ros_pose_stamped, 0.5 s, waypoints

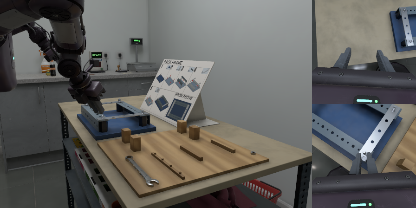R 388 -94 105, 47 36 -80, 61 -79 0, 12. L 358 433 218, 56 -11 -82, -20 -98 0, 60. Base. Camera 169 -979 309, 44 87 -20, 89 -45 -1
right_pose: {position: {x: 0.3878, y: -0.0939, z: 0.1053}, orientation: {x: -0.899, y: -0.306, z: -0.298, w: 0.101}}
right_gripper: {position: 0.0123}
left_pose: {position: {x: 0.3576, y: 0.4327, z: 0.2175}, orientation: {x: 0.949, y: -0.095, z: 0.298, w: 0.030}}
left_gripper: {position: 0.0603}
base: {forward: 0.0000, left: 0.0000, turn_left: 0.000}

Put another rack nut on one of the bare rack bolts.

right_pose: {position: {x: 0.3924, y: -0.0915, z: 0.1045}, orientation: {x: -0.899, y: -0.305, z: -0.298, w: 0.100}}
right_gripper: {position: 0.0102}
left_pose: {position: {x: 0.3575, y: 0.4324, z: 0.2177}, orientation: {x: 0.949, y: -0.095, z: 0.298, w: 0.030}}
